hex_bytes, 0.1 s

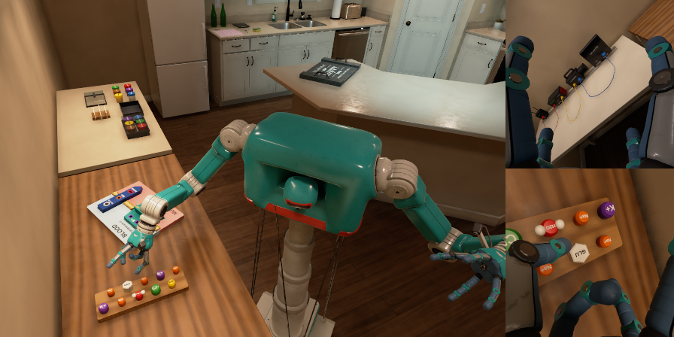R -383 923 741, -36 77 -53, -83 0 56, 54, tips 0 -33 123, 94 0 110, 0 34 124, 17 0 79. L 502 651 501, -91 14 -38, -38 3 92, 126, tips 0 73 123, 73 0 123, 0 -73 123, -73 0 123. Base. Camera 1904, 2 57 82, 100 -3 0

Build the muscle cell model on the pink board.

7D880F82A80080080092F800800800800800800800800800800800800800800800800800800000800800800800800800800800800800800800800800800
